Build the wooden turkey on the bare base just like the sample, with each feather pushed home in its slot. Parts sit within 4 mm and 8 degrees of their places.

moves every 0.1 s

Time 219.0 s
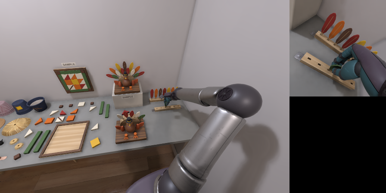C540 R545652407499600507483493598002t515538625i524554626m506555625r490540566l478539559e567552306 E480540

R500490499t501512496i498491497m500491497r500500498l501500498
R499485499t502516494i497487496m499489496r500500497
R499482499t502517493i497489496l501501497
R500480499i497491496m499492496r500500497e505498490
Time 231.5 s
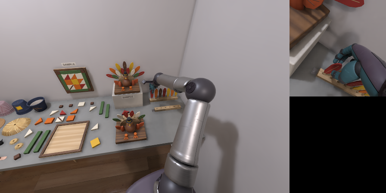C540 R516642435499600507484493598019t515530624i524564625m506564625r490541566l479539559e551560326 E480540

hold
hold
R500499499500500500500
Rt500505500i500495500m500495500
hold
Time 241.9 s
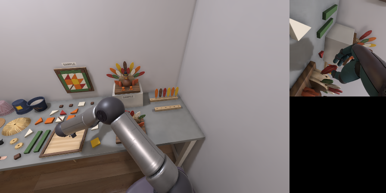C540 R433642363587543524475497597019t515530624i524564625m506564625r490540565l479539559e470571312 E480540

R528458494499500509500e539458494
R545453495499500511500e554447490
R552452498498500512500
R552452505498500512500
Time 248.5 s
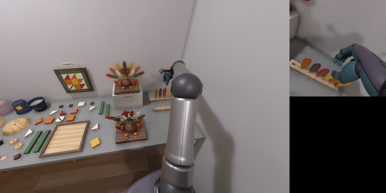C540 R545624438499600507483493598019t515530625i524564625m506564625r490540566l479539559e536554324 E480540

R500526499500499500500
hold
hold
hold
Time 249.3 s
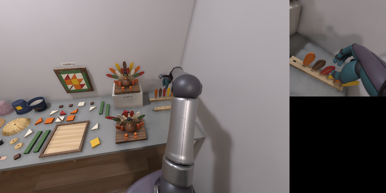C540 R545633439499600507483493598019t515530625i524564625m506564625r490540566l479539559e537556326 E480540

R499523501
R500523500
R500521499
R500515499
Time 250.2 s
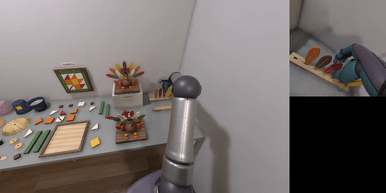C540 R545642439499600507483493598017t515531625i524563625m506563625r490540566l479539559e539558329 E480540

Rt500506500i500496500m500495500
Rt500505500i500496500m500495500
Rt500505500i500496500m500495500
Rt500505500i500496500m500495500
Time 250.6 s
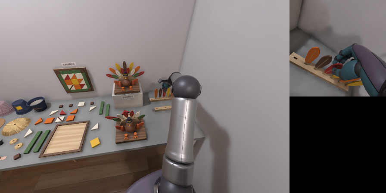C540 R545642439499600507483493598005t515538625i524559625m506557626r490540566l479539559e539558329 E480540

Rt500505499i500495500m500494499
Rt500501499i500497500m500499499
Rt501508497i499498499m500497498
Rt501515495i498497498m500495497r500500497l501501498
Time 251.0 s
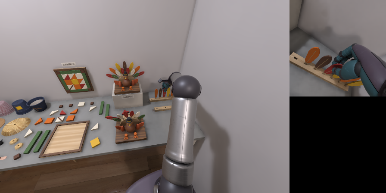C540 R544642439499600507483493598001t515539625i524555626m506554626r490540566l479539559e539558329 E480540

R500498499t502519493i498494497m500492496
R500494499t502517494r500500497l501500497
R500489499r500500497l500500497
R500485499
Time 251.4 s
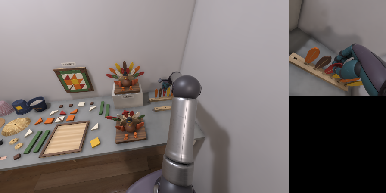C540 R544641439499600507483493598000t515541624i524556625m507554625r490540562l479539556e539558328 E480540

R500482499t501515494r500500497l500500498
R500480499r500500497l500501498
R500480499
R500484499r500501498l500501498
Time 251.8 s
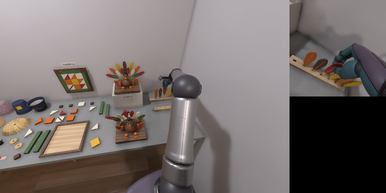C540 R545635439499600507483493598000t515541624i524556625m507554625r490540559l479540553e538557327 E480540

hold
hold
Rr500501498l500501498
hold
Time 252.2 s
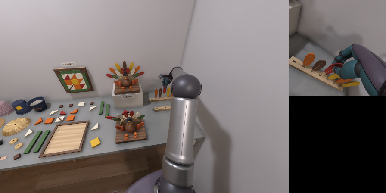C540 R545633439499600507483493598000t515541624i524556625m507554625r490541558l478541552e537556326 E480540

hold
R499500491500500504500r499502499
R498501481499500508500
R497502468498500515500
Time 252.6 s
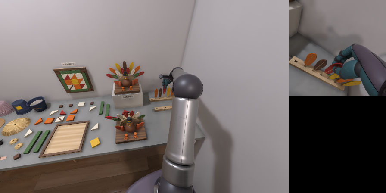C540 R544633437495600506484493598000t515541624i524556625m507554625r490543556l478542551e539555325 E480540

R495503459498499519500
R494504453498499522500
R492504451498498524500
R492505450497498525500e528490473
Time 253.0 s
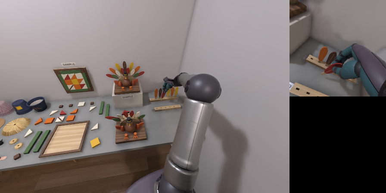C540 R542635424474596504485492598000t515541624i524556625m507554625r490543555l478542551e548550316 E480540

R492505450497498525500
R492505450497499525500
R492505450498499525500
R492505450498499525500
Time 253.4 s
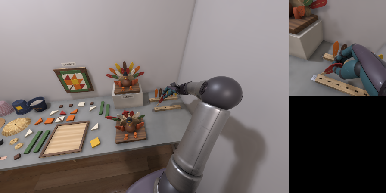C540 R538636408449586501486491599000t515541624i524556625m507554625r490543555l478542551e556548308 E480540

R490506450498499524500
R486507453498498524500
R480508457498498524500
R474510461498498525500
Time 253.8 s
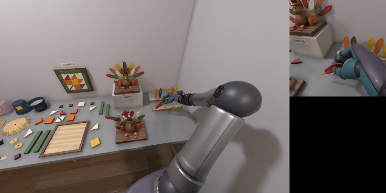C540 R533638393428569498487489599000t515541624i524556625m507554625r490543555l478542551e564549303 E480540

R469511465498499525500
R465512468498499524500
R464512472498499521500
R467512478498499515500
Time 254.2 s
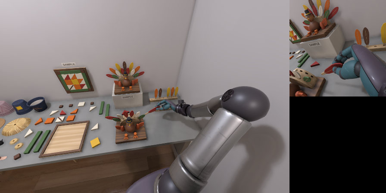C540 R522641382412548496489488599000t515541624i524556625m507554625r490543555l478542551e571553304 E480540

R472511485499499509500
R481508491
R490504495500500502500
hold
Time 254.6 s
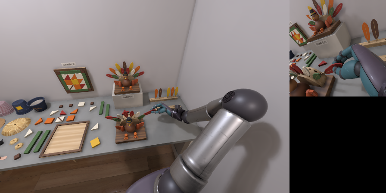C540 R515644378409540495489488599000t515541624i524556625m507554625r490543555l478542551e574557306 E480540

hold
hold
Rm499491496
hold
R500499500
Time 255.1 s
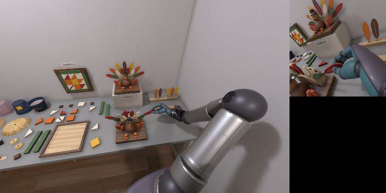C540 R515644378408540495489488599000t515541624i524556625m507554626r490543555l478542551e574557306 E480540

hold
hold
R500500500
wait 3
R498499498
R497500497
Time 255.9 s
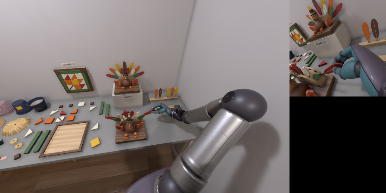C540 R515644379409540495489488599000t515541624i524556625m507554626r490543555l478542551e574557306 E480540

R496501498
R495502499
R494503500
R494504500
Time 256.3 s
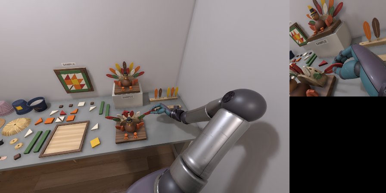C540 R513644378409540495489488599000t515541624i524556625m507554626r490543555l478542551e574557306 E480540

R492504499
R491503498
R492502497
hold
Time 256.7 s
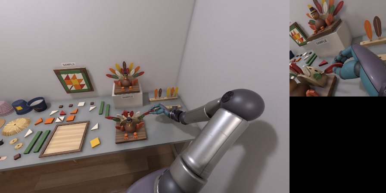C540 R511646379409540495490488599000t515541624i524556625m507554626r490543555l478542551e574558307 E480540

hold
hold
hold
R494501498t502522491i498491496m498487493
R492503497t502525489i498489496m498486492
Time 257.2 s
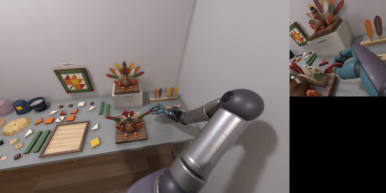C540 R511646378409540495490488599000t515541624i524556625m507554625r490543555l478542551e574558308 E480540

R489504497
R488504497
R488504497m498486492
R488504497
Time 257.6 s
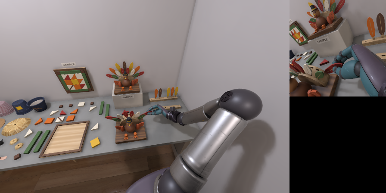C540 R508647378408540495490488599000t515542624i524556625m506554625r490543555l478542551e574559309 E480540

hold
Rm500487493
hold
hold
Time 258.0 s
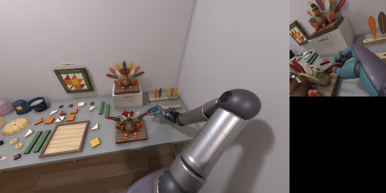C540 R507648378408540495490488599000t515542624i524556625m506554625r490543555l478542551e574559309 E480540

R498500498t501513495i499494498m499493497
R499499499t499500500i499500500m499500500
Rt500498500i500502500m499502500
Rt500496500i500504500m499504500
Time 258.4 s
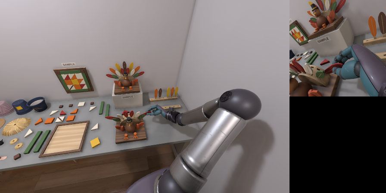C540 R507647378408540495489488599002t515539625i524557625m505555626r490543555l478542551e574559309 E480540

Rt500492500i500508500m500507500r500499502l500499501
Rt500491500r501496503l501498505
Rt500494500i500502500m501504500r500499505l500499504
Rt500498500r500499504l501498504
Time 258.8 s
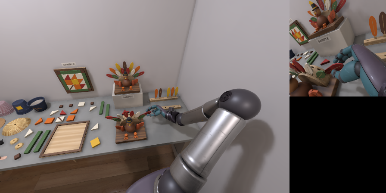C540 R507647378409540495489488599017t515531624i524564625m506562626r490540559l478540554e574559309 E480540

R504498499r500500506l501499504
R511494500l501499504
R520489505500500498500t500499500i500501500m500501500r500500504
R528484511501500495500
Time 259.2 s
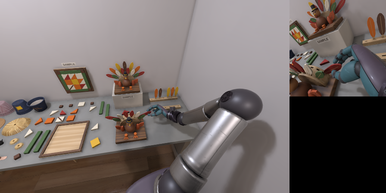C540 R509646378409540495489488599017t515531624i524563625m506563625r490540565l479539559e574558308 E480540

R527482520501500490500l500500501
R521482528501501484500
R513483535502501480500
R508483539502501477500
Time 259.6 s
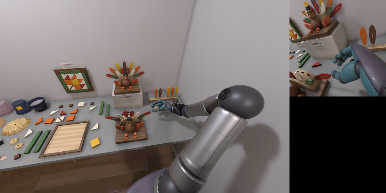C540 R517642386415553496488489599019t515530625i524563625m506563625r490540566l479539560e568552305 E480540

R506483540503501476500
R505483541503501475500
R505483541503501476500
R505483541503502476500
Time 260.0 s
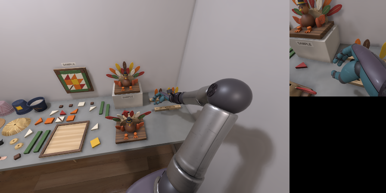C540 R520637399432574498486490598019t515530625i524563625m506563625r490540566l479539560e558548306 E480540

R505483540503502476500
R504484540503502475500
R504484540503501475500
R504484541503501475500
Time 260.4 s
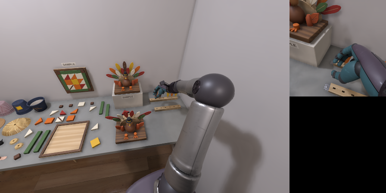C540 R522633413454589501484491598019t515530625i524563625m506563625r490540566l479539560e548546310 E480540

R504484541503501475500
R504485540503502476500
R504486540503502476500
R504489538503502476500
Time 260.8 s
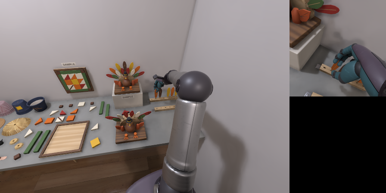C540 R525629426480598504484493598019t515530625i524563625m506563625r490540566l479539560e536548316 E480540

R503496532503501480500
R502506522502500486500
R501511512502500492500
R501510505
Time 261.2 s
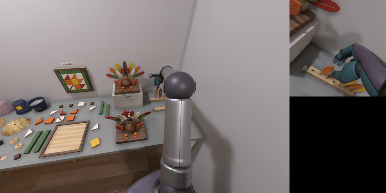C540 R526629434497600506483494598019t515530625i524563625m506563625r490540566l479539560e529551321 E480540

R500504501
hold
hold
hold
R500505501
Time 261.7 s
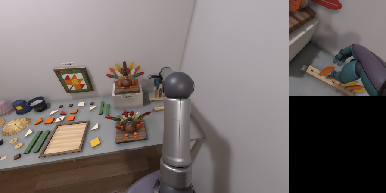C540 R526631435499600507483493598019t515530625i524563625m506563625r490540566l479539560e528552322 E480540

R500511503499501500500
R500519503
R500523502
R500524500
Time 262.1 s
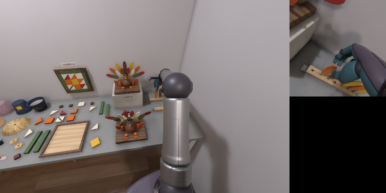C540 R526636436499600506484494598019t515530625i524563625m506563625r490540566l479539560e528554324 E480540

R501522499
R500515499
R500508499
hold
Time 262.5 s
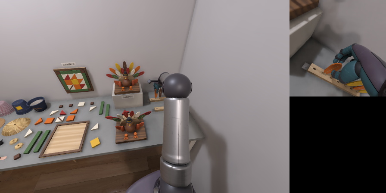C540 R526642436499600506484494598019t515530625i524563625m506563625r490540566l479539560e529555326 E480540

hold
hold
Rt500506500i500495500m500495500
hold
